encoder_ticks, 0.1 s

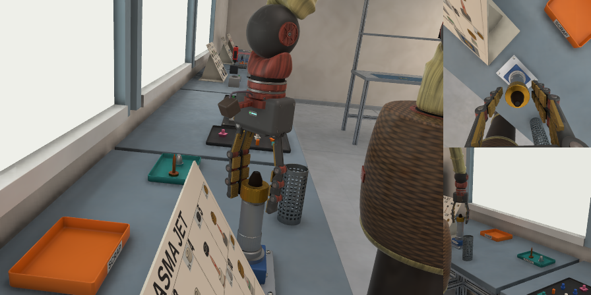R joints -44 26 27 96 0 31 167, 429 387 168, 0 -1 -100, 85 -53 0, 70. Torso joints 347. Camera 349 1022 460, 21 -92 -31, -97 -25 8
1546,2343,2354,3140,2044,2402,3943,70,347

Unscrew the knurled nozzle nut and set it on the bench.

1547,2350,2362,3140,2049,2381,3943,70,347
